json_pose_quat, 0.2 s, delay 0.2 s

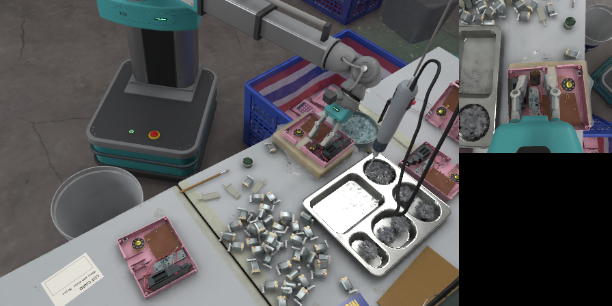R 588 638 799, 52 -43 -74, -64 -77 0, 27. Camera 1331 491 1570, -64 -7 -76, -16 99 5
{"arm": {"position": [0.588, 0.638, 0.799], "rotation": [0.122, 0.877, -0.317, 0.340], "gripper": 0.027}}

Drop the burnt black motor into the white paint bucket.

{"arm": {"position": [0.596, 0.631, 0.791], "rotation": [0.109, 0.890, -0.312, 0.315]}}
